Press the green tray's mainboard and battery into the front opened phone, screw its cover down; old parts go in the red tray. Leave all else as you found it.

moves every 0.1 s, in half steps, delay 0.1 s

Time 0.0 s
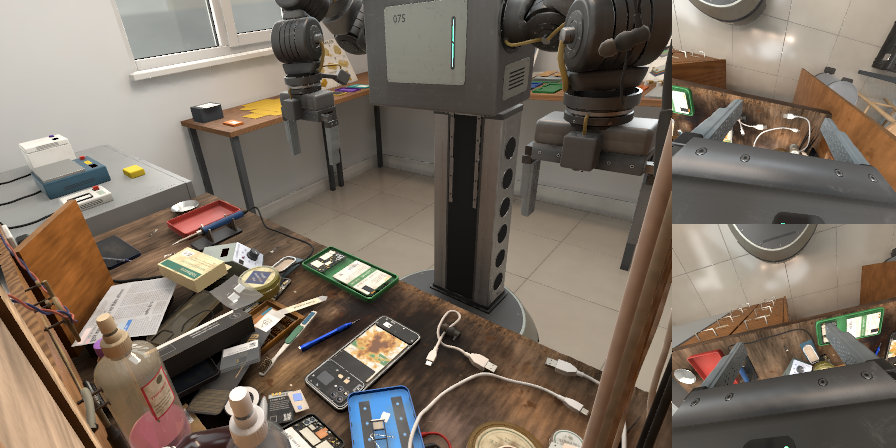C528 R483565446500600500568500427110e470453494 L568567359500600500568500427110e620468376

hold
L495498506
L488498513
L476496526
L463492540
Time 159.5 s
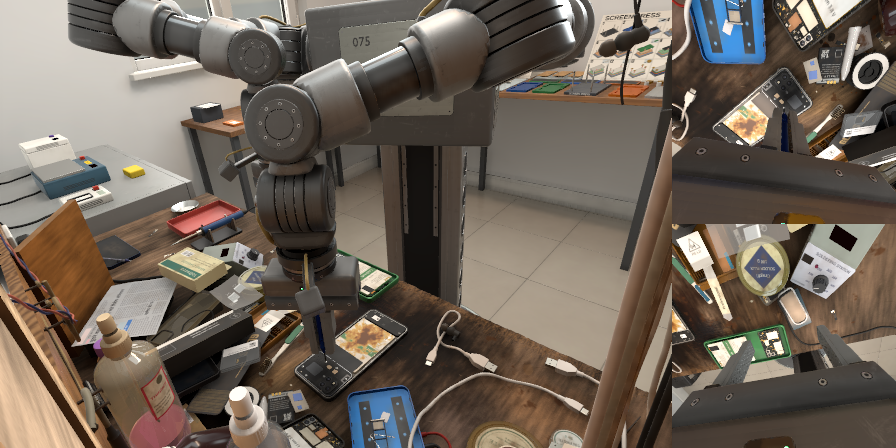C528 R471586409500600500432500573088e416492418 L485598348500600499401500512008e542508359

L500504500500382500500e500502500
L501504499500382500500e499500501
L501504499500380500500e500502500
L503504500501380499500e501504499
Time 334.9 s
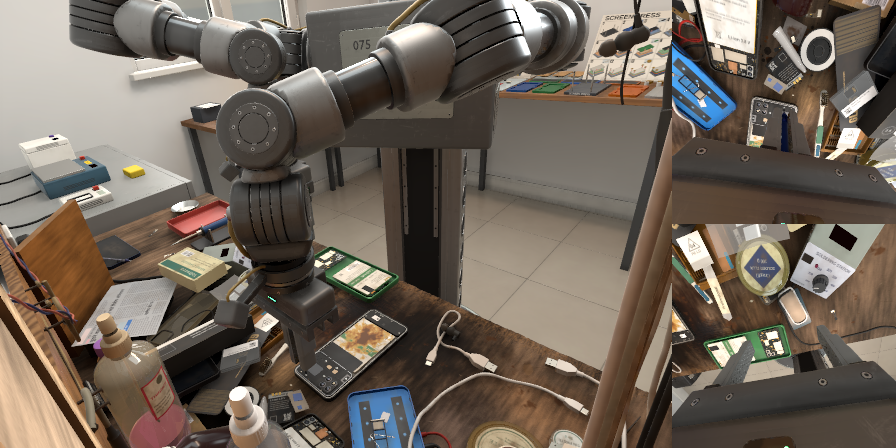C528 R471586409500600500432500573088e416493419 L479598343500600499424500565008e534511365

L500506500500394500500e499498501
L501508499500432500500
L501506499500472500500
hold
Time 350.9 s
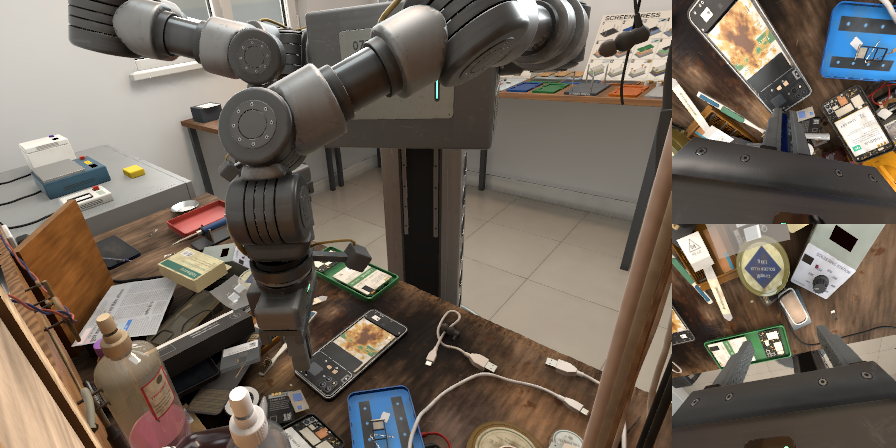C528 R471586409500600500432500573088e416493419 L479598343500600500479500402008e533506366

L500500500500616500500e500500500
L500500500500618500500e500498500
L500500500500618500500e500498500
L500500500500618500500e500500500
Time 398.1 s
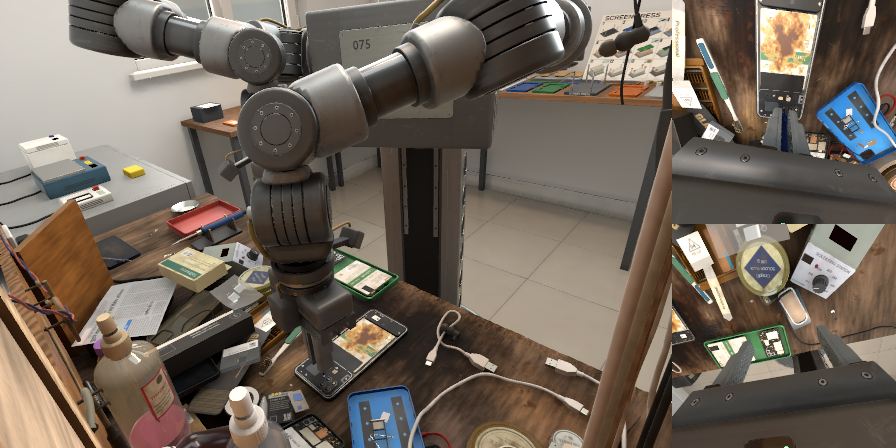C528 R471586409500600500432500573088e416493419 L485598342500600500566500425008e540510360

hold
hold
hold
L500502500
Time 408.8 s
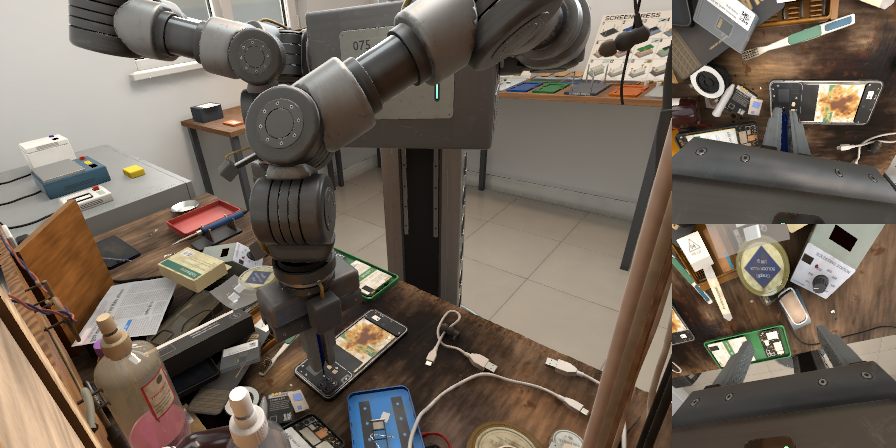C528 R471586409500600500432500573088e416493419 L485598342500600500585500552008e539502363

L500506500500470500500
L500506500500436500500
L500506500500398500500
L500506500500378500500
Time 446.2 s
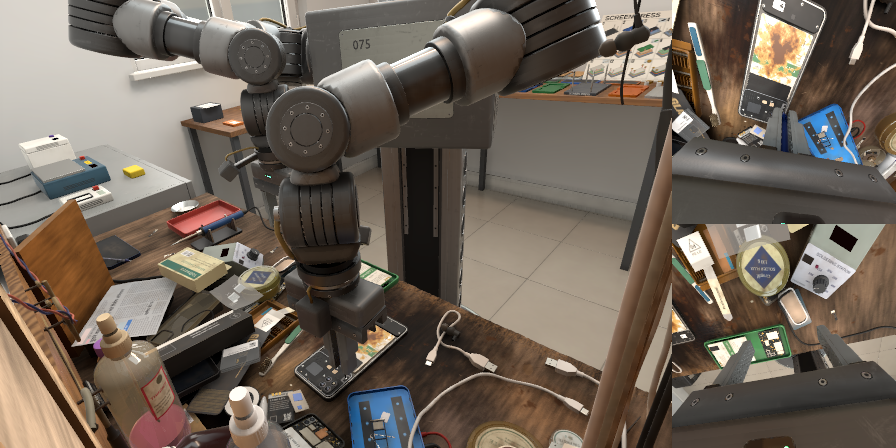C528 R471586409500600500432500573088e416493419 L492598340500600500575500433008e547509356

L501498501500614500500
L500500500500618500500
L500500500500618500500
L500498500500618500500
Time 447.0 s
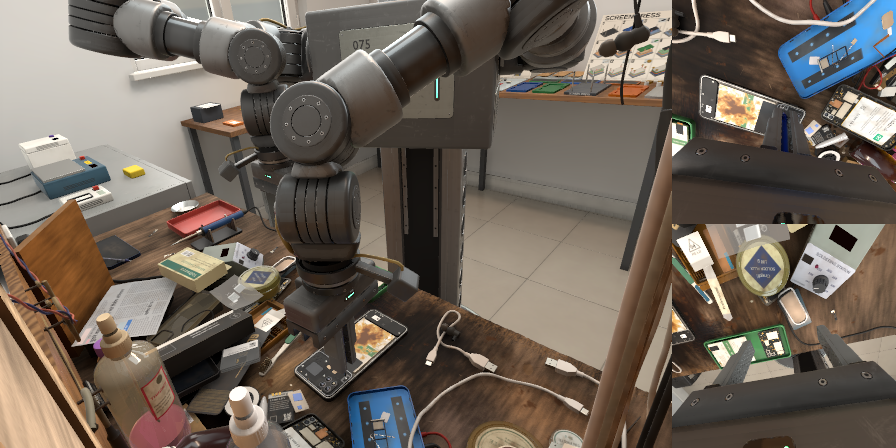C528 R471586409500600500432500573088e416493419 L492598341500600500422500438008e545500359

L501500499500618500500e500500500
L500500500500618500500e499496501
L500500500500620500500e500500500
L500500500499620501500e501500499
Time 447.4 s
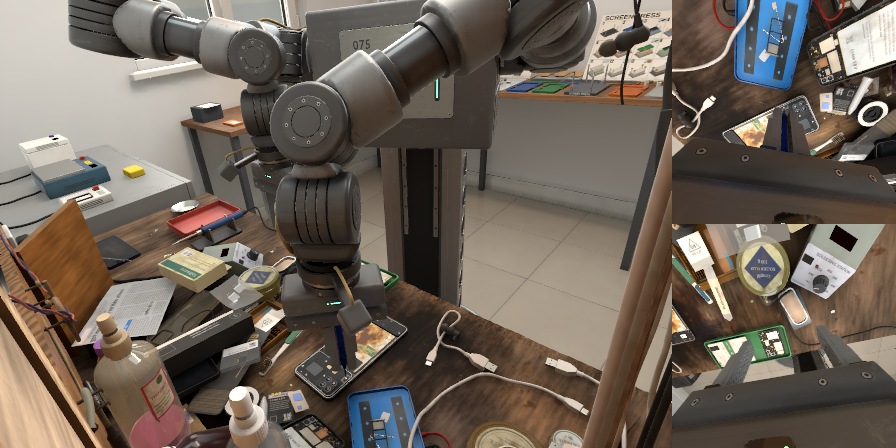C528 R471586409500600500432500573088e416493419 L492598341500600500400500506008e545500360

L501500501499618501500e504496498
L503498500500618500500e504498498
L500498500500618500500e501502499
L500500500500616500500e501502499
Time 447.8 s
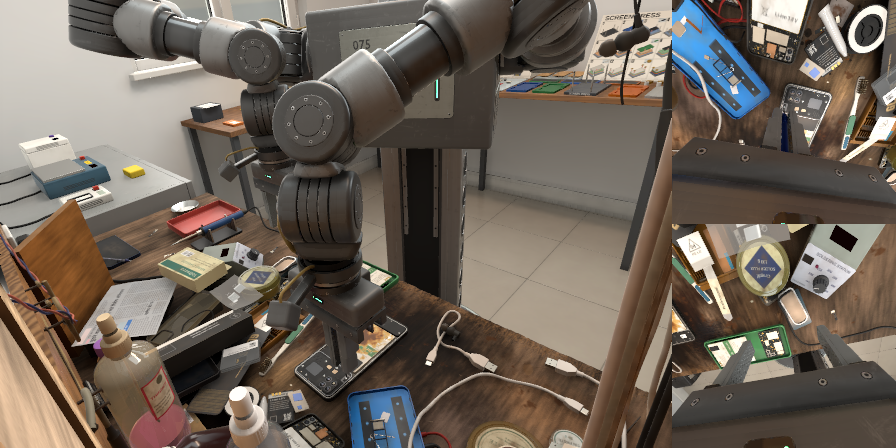C528 R471586409500600500432500573088e416493419 L492598341500600500438500579008e545499359

L500500500500618500500e499496501
L500500500500618500500e499498501
L500500500500620500500e500500500
L500500500500618500500e501502499
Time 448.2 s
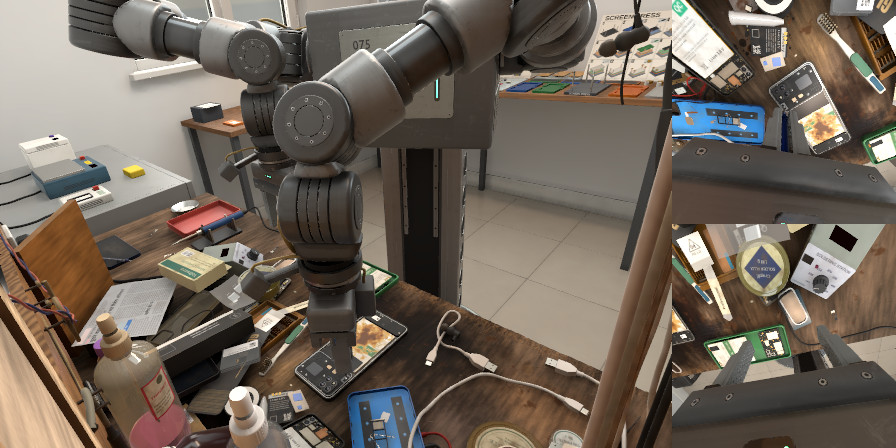C528 R471586409500600500432500573088e416493419 L492598341500600500517500598008e545499359

L500500500500618500500e501502499
L500500500500612500500e500502500
L500502500500572500500
L500504500500530500500
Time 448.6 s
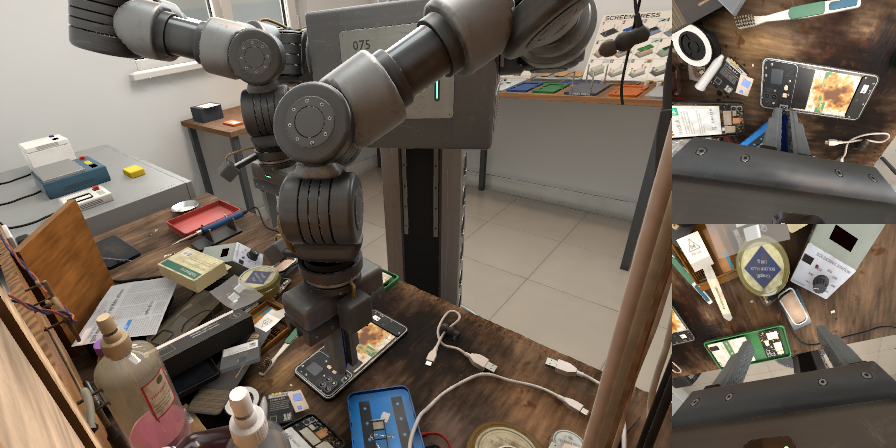C528 R471586409500600500432500573088e416493419 L492598340500600500583500556008e546499359

hold
L500502500
hold
hold
L500504500500492500500
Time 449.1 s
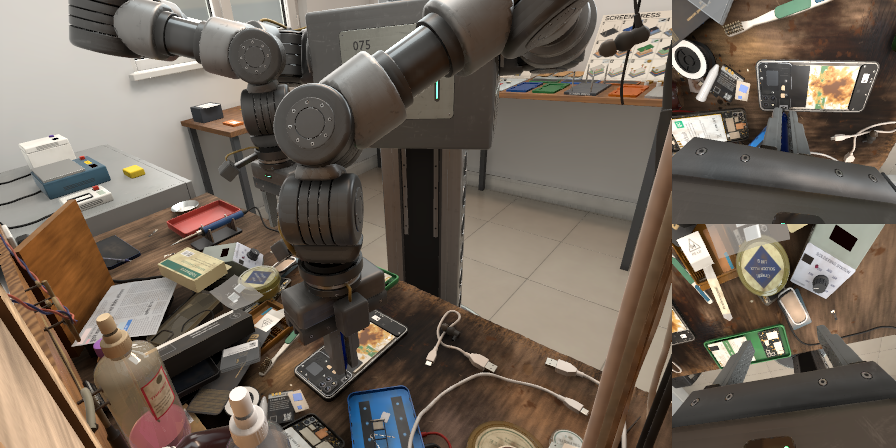C528 R471586409500600500432500573088e416493419 L492598340500600500586500552008e545499359

L500504500500484500500
L500504500500478500500
L500506500500470500500
L500506500500436500500
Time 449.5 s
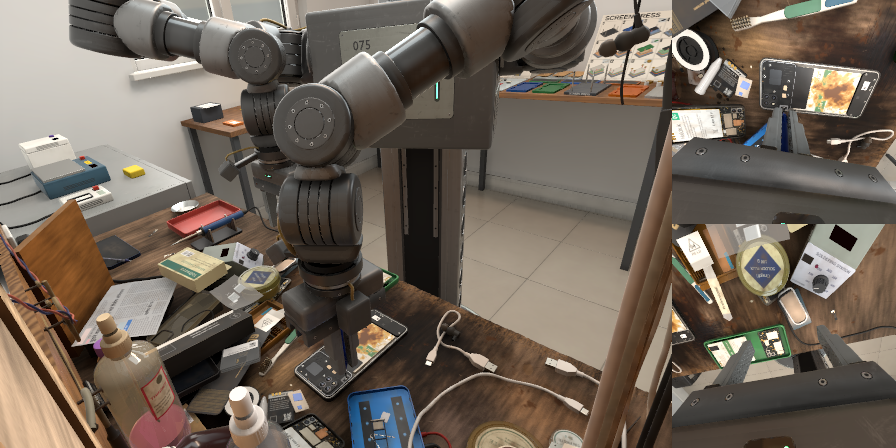C528 R471586409500600500432500573088e416493419 L492598340500600500579500561008e545500359

L500506500500398500500
L500506500501378501500
L500506500501374501500
L500506500500372500500
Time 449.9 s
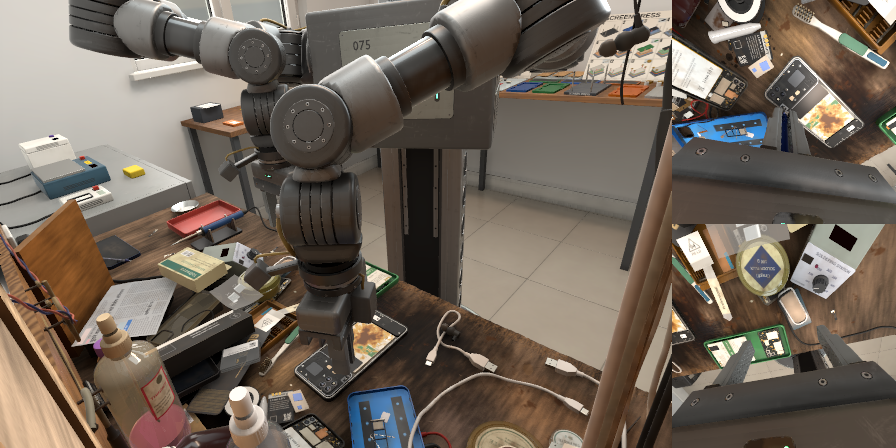C528 R471586409500600500432500573088e416493419 L492598340499600500521500598008e547504357

L500506500500374500500e501522496
L500506500500372500500e504514496
L500506500500374500500e497508500
L500506500500374500500e496504502
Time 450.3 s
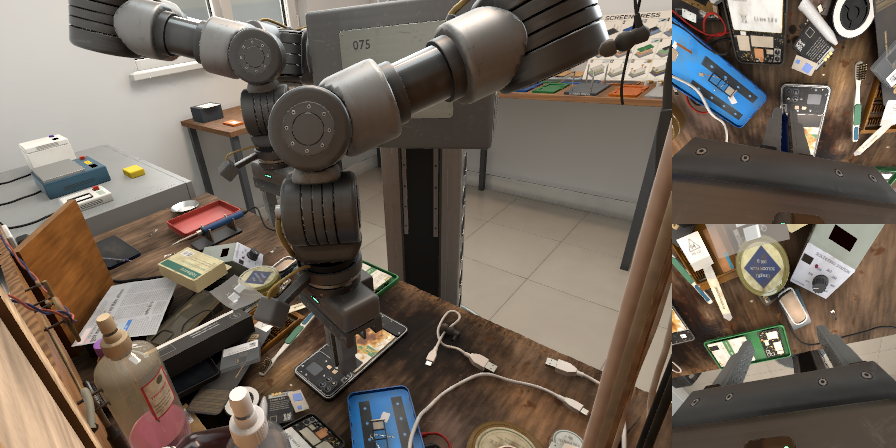C528 R471586409500600500432500573088e416493419 L492598341500600499437500577008e548509356

L500506500500374500500e500502500
L500506500500372500500e501506499
L500506500500374500500e500502500
L500506500500374500500e500502500
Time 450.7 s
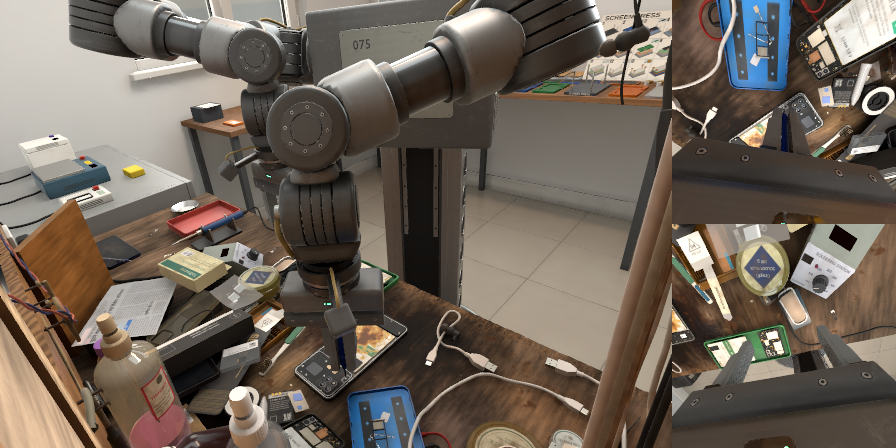C528 R471586409500600500432500573088e416493419 L492598341500600499400500500008e547509356

L500506500500372500500e500502500
L500506500500372500500e496504502
L500506500501374501500e496502502
L500506500501374501500e500500500
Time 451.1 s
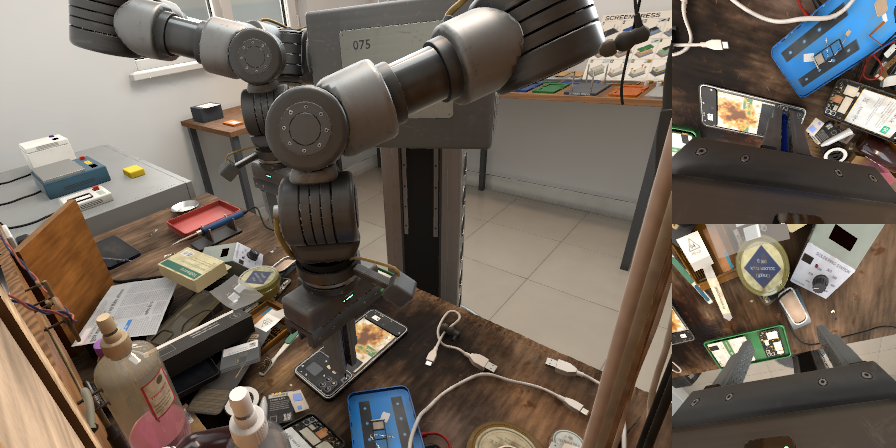C528 R471586409500600500432500573088e416493419 L492598341501600499438500422008e547509356

L500506500501374501500e501506499
L500506500501372499500e501508499
L500506500501374499500e500502500
L501506501500372500500e501504499
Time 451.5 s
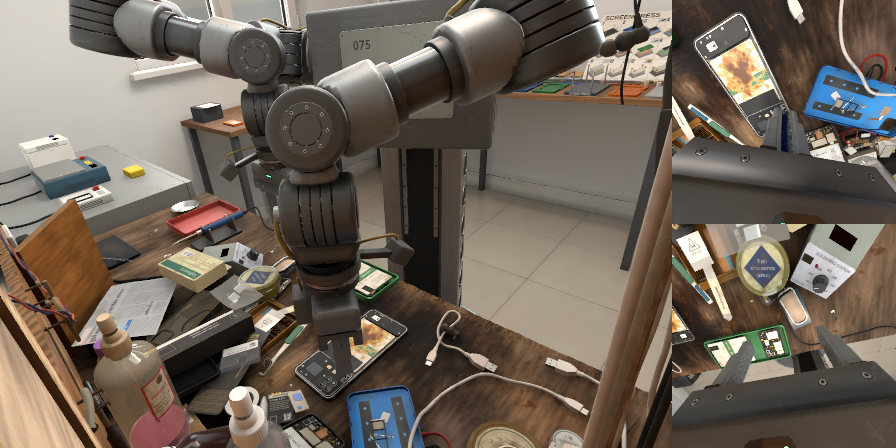C528 R471586409500600500432500573088e416493419 L492598340500600500532500405008e547509356

L501506501500380500500e501504499
L501506501501422501500
hold
L501506501501494499500
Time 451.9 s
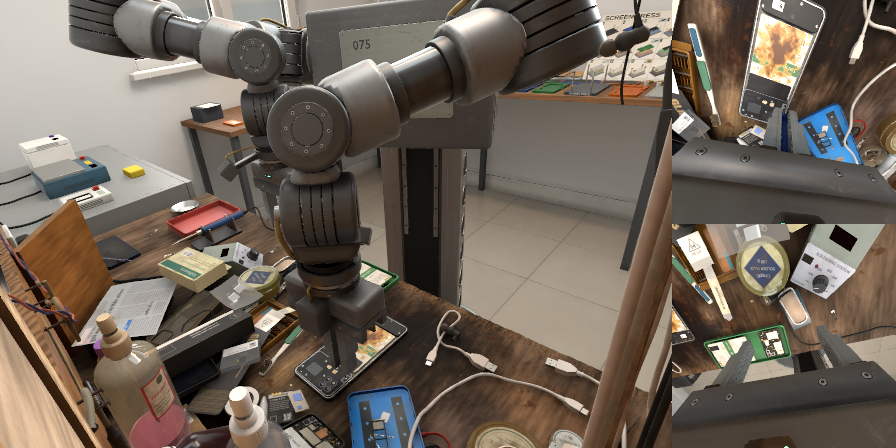C528 R471586409500600500432500573088e416493419 L492598340500600500577500436008e548509356

L501506501501498499500
hold
hold
L501502501
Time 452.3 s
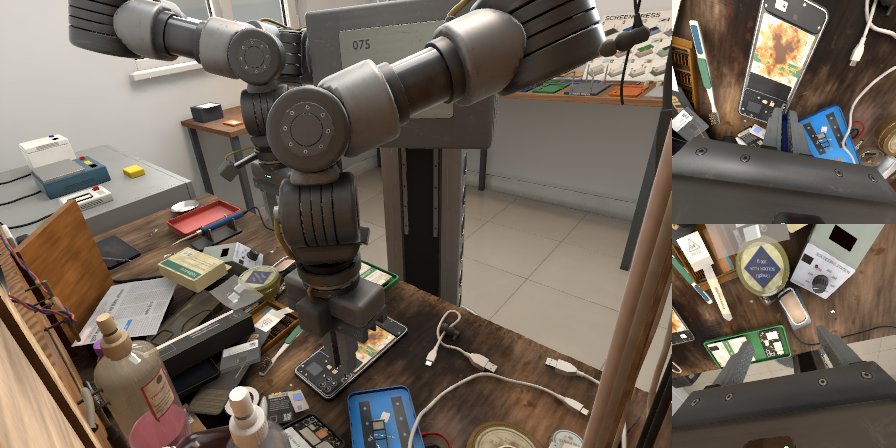C528 R471586409500600500432500573088e416493419 L492598340500600500578500437008e548509356

L501498501500508500500
L500496500500546500500
L500496500500588500500e493474507
L500498500500612500500
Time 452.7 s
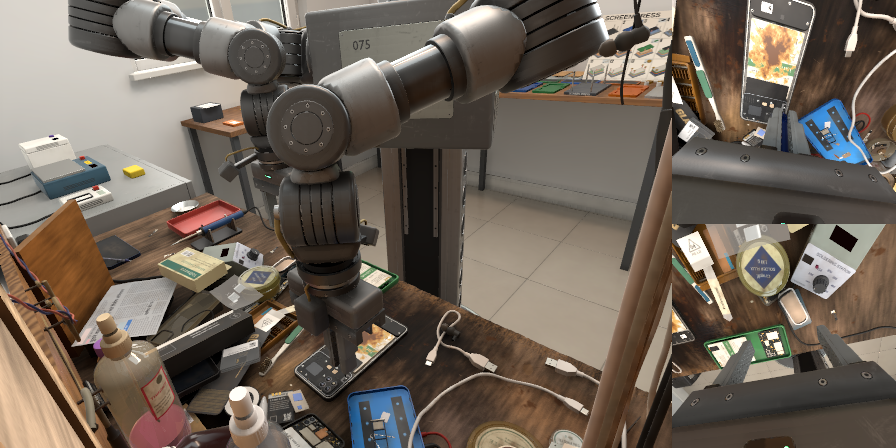C528 R471586409500600500432500573088e416493419 L492598340500600500563500422008e548508356

L500500500500618500500
L500500500500618500500e489472512
L500498500500618500500
L501498501500618500500
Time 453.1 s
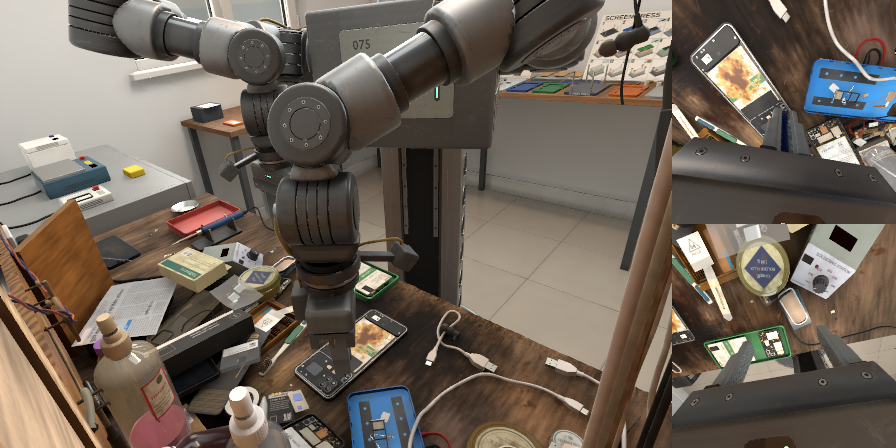C528 R471586409500600500432500573088e416493419 L492598340500600500484500401008e546503358

L501500501500618500500e497494503
L500500500500618500500e501504499
L500500500500618500500
L500500500500618500500e501494501
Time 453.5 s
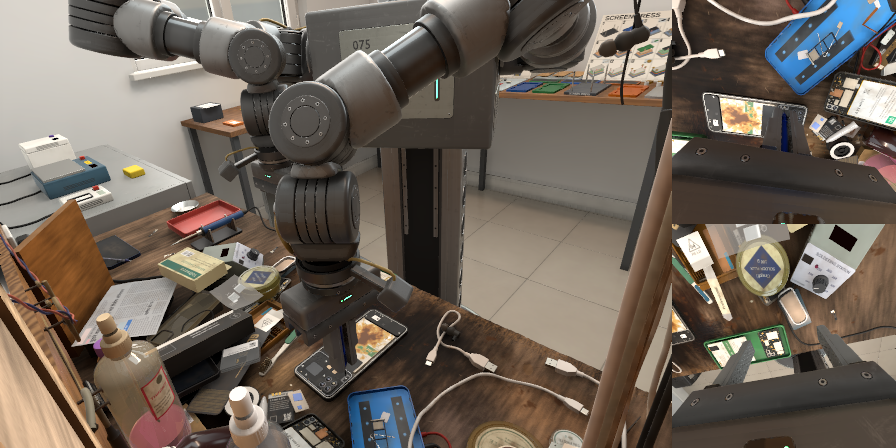C528 R471586409500600500432500573088e416493419 L492598341501600500416501446008e545500359

L501500501500618500500e506502497
L500500500500618500500e506502497
L501500499500618500500e501502499
L501500499500618500500e503496500
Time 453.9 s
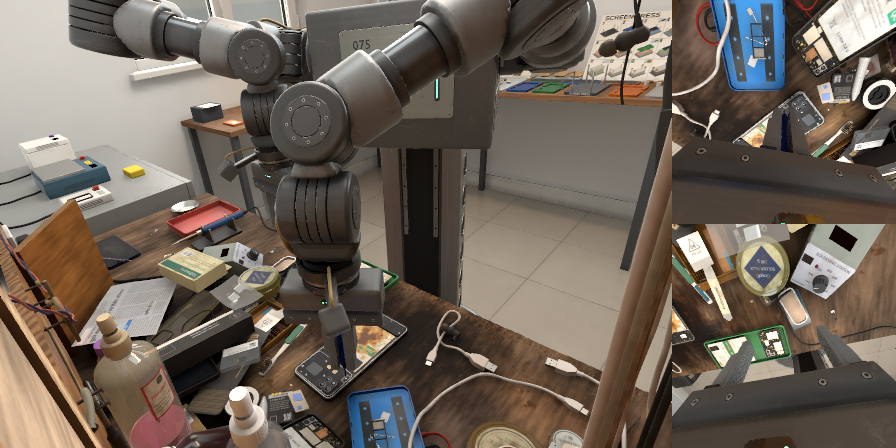C528 R471586409500600500432500573088e416493419 L492598341500600500404500527008e545500360

L500500500500618500500e504500498
L500498500500620500500e503496500
L500498500500618500500e504498498
L500500500500618500500e501502499
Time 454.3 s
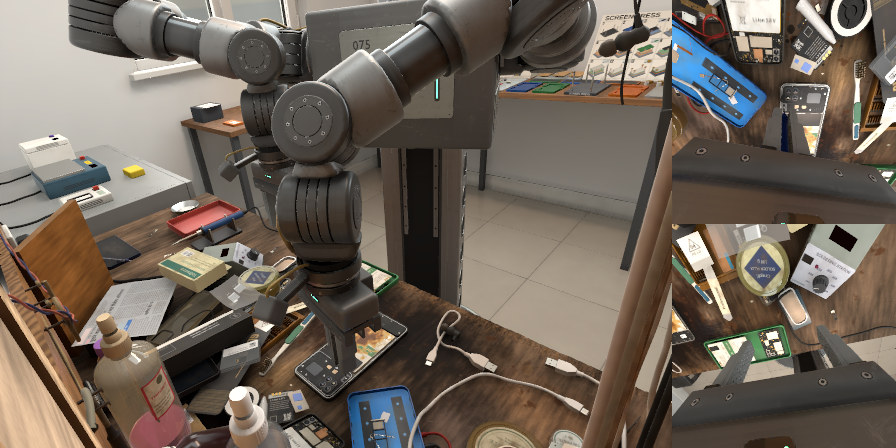C528 R471586409500600500432500573088e416493419 L492598340500600499457501590008e545499359

L500500500500618500500e501502499
L500500500500618500500e501502499
L500500500500616500500e500498500
L500500500500618500500e499498501
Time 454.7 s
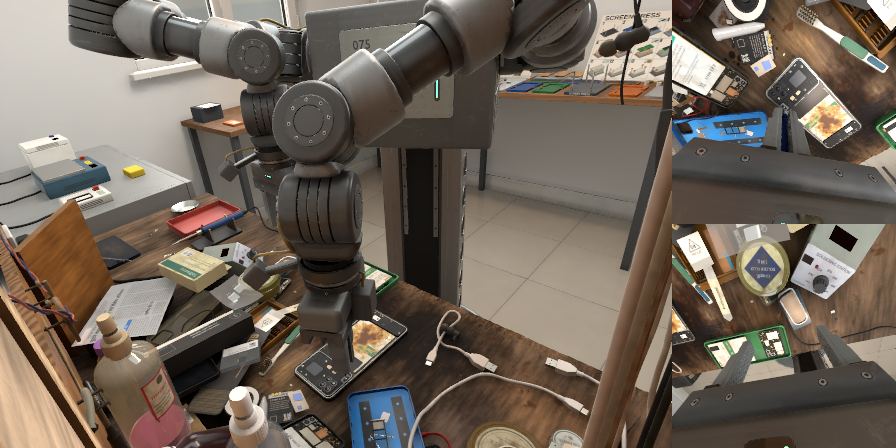C528 R471586409500600500432500573088e416493419 L492598340500600500538501592008e546499359

L500500500500610500500e500500500
L500502500500572500500
L500504500
L500504500500506500500
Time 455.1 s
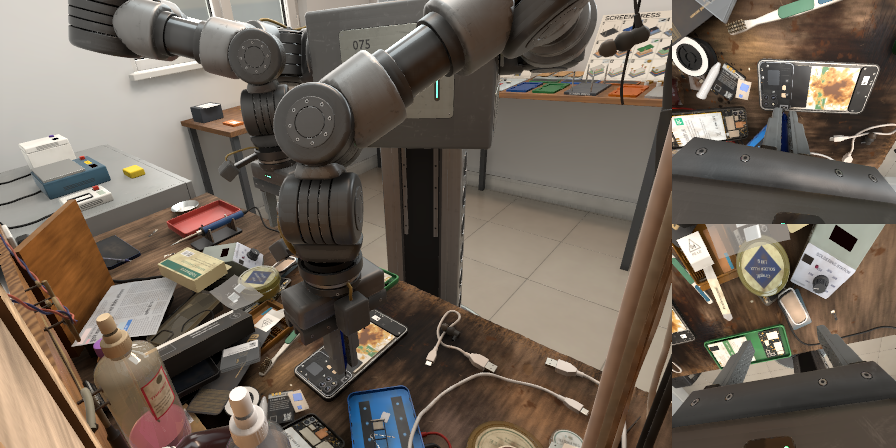C528 R471586409500600500432500573088e416493419 L492598340499600500585501552008e545499359

hold
hold
hold
L500502500500492500500
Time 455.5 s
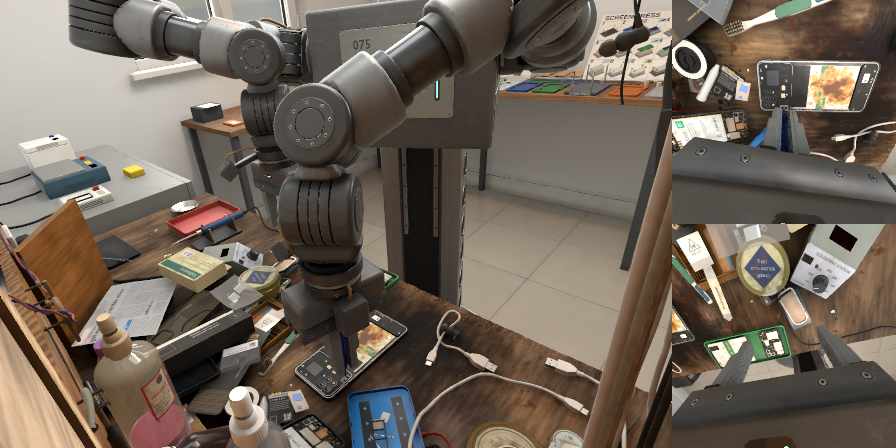C528 R471586409500600500432500573088e416493419 L492598340500600500586501552008e545499359

L500504500500484500500
L500506500500478500500
L500506500500470500500
L500506500501434501500
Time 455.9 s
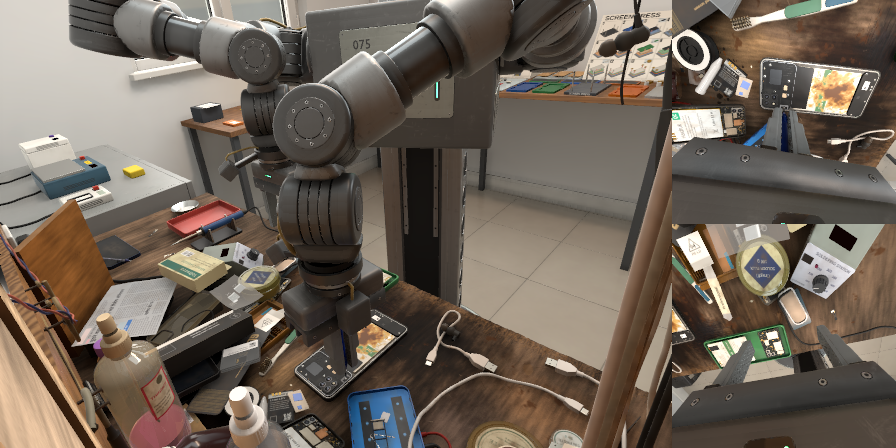C528 R471586409500600500432500573088e416493419 L492598340500600500579501561008e545500359

L499506501501398501500
L500506500500378500500
L501506501500374500500
L501506501500374500500
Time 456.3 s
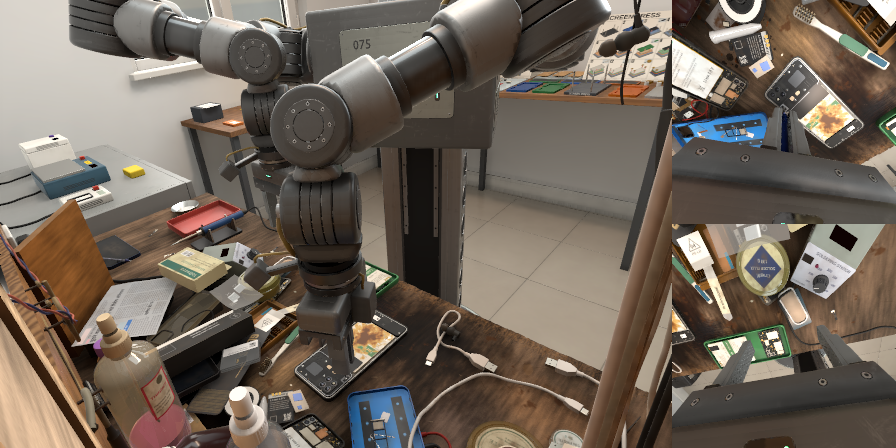C528 R471586409500600500432500573088e416493419 L492598340500600499521501598008e547504357

L501506501501372501500e503526494
L500506500501372501500e499514499
L500506500500372500500e496506502
L500506500501374499500e496506502
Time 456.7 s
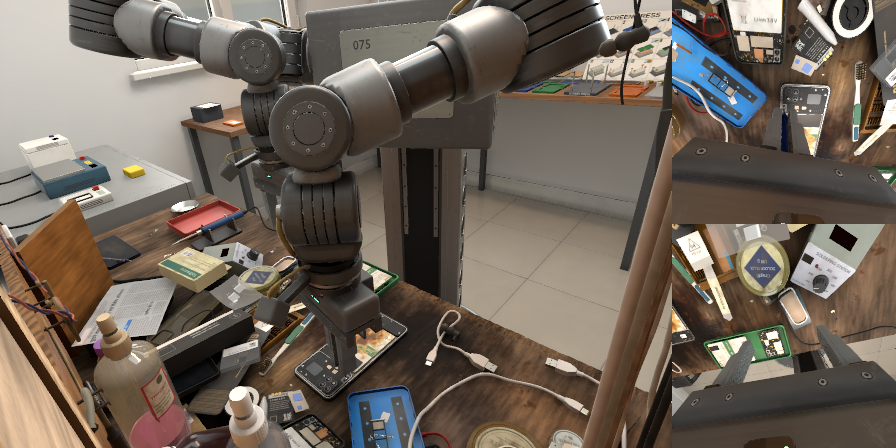C528 R471586409500600500432500573088e416493419 L492598340500600499437500578008e548509356

L500506500500372500500e496504502
L500506500500374500500e501506499
L501506501500374500500e501506499
L500506500501374501500e500500500
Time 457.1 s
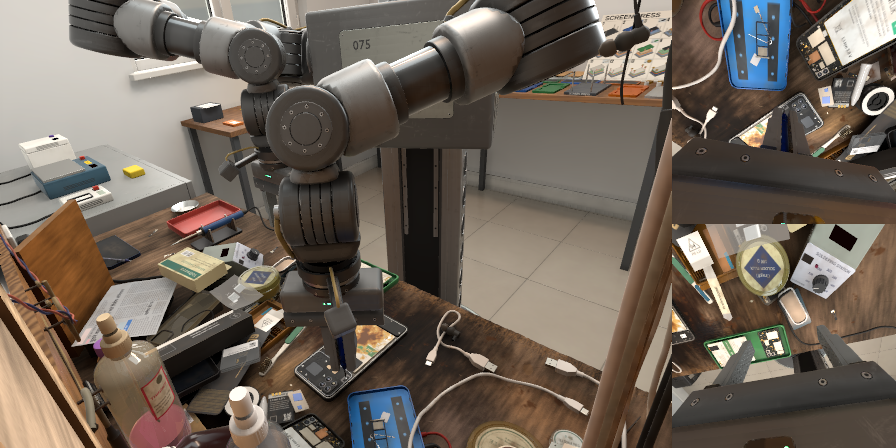C528 R471586409500600500432500573088e416493419 L492598341500600499400500500008e547509356

L500506500500372500500e499496501
L500506500501372499500e496506502
L500506500501374499500e500504500
L500506500500372500500e500502500
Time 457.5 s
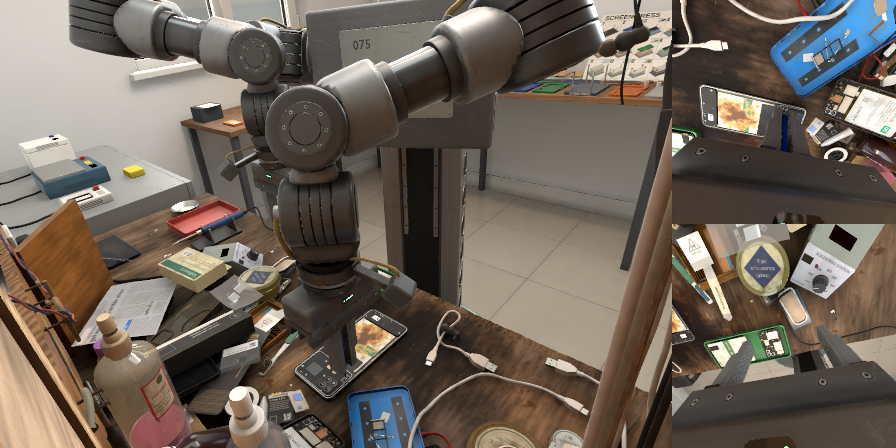C528 R471586409500600500432500573088e416493419 L492598341501600500437500422008e547509356

L501506501500372500500e501504499
L501506501500372500500e503510497
L500506500501374501500e501504499
L500506500501374501500e500500500
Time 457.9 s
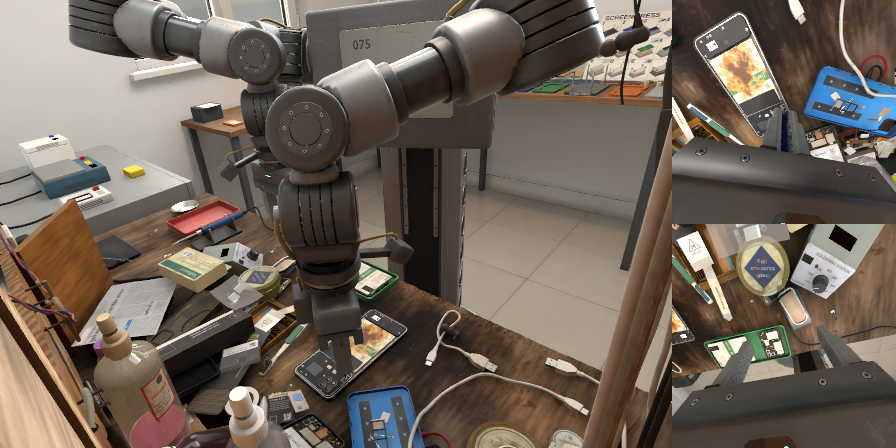C528 R471586409500600500432500573088e416493419 L492598340500600500533500406008e547509356

L501506501500384500500e501506499
L501506501500422500500
hold
L500506500503494500500
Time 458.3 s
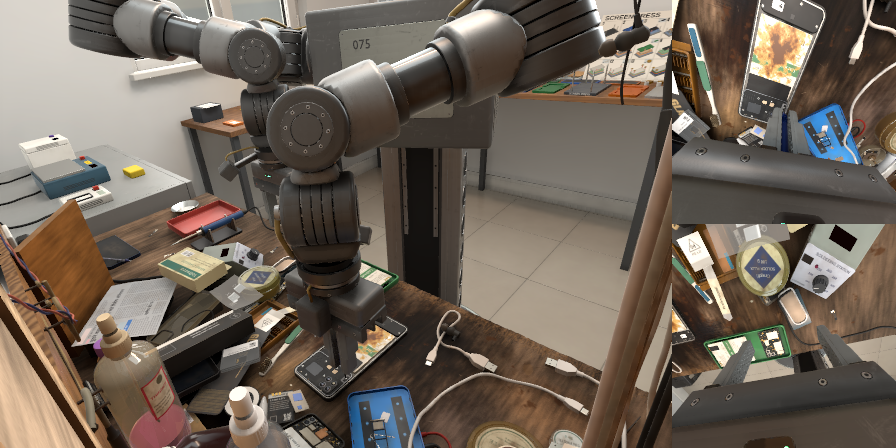C528 R471586409500600500432500573088e416493419 L492598340500600500577500437008e548509356

hold
hold
L501502501
L501498501500508500500
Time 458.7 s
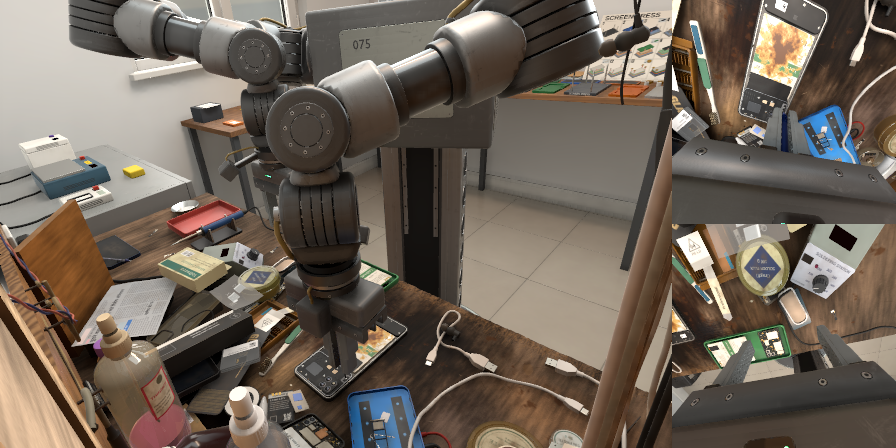C528 R471586409500600500432500573088e416493419 L492598340500600500578500437008e547510356

L500496500500546500500
L500496500500588500500e492470509
L500498500500612500500
L501498501500618500500
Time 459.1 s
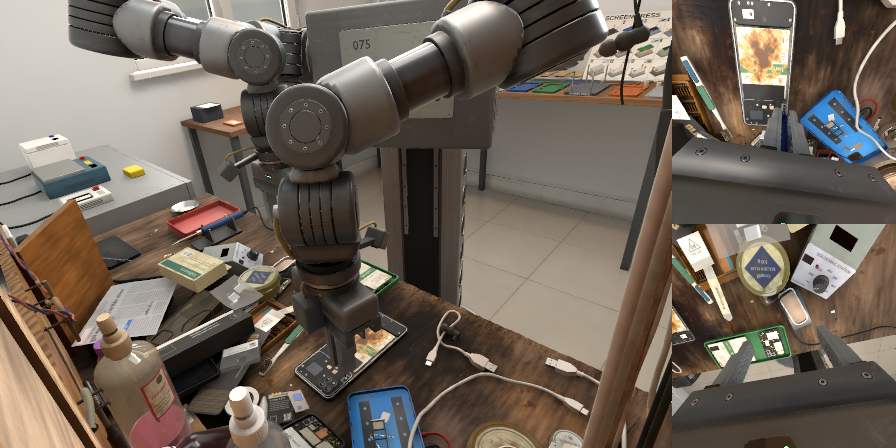C528 R471586409500600500432500573088e416493419 L492598340500600500546500411008e547507357

L500500500500618500500
L500500500500618500500
L500500500500618500500
L500498500500618500500e496482507
